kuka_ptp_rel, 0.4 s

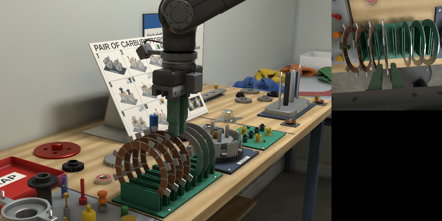R joints 10 41 77 0 61 31, 584 -154 139, 0 0 -100, -66 -75 0, 15. Torso joints 499. Base. Camera 713 662 394, -13 -96 -26, -99 13 1

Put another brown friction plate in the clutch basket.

PTP_REL {A1 -0.02, A2 -0.77, A3 -0.19, A4 0.00, A5 0.94, A6 0.02}
GRIP(0.0)
